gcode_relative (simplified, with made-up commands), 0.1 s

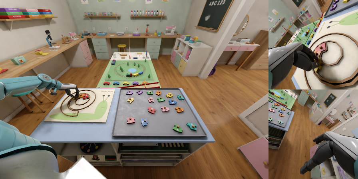R 311 -481 352, 0 0 -100, 100 0 0, 96, tips 15 -12 123, 21 106 124, 4 106 125. L 384 686 36, 0 0 -100, -100 6 0, 3, tips 16 -36 124, 24 -57 126, 7 -52 125. Base. Head 29 41. Camera 175 41 530, 66 37 -65, 49 -87 0

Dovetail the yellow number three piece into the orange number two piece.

T2 G91 G1 X-0.2 Y0.0 Z1.2 A0.0 B0.0 C0.0 S5.1
T2 M100 (middle) 0.6 -2.6 0.3
